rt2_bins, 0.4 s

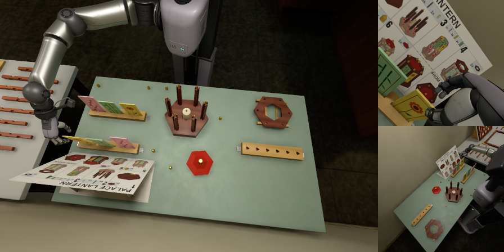R 637 -290 189, -5 -1 -100, 97 25 -5, 28, tips 13 19 105, 20 61 106, 5 60 105, -8 34 55. Base. Camera 663 250 865, -34 -12 -93, -36 93 1

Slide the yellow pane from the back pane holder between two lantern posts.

0 128 127 108 128 128 128 211 128 131 128 128 123 128 128 123 128 128 128 128 128 128 128
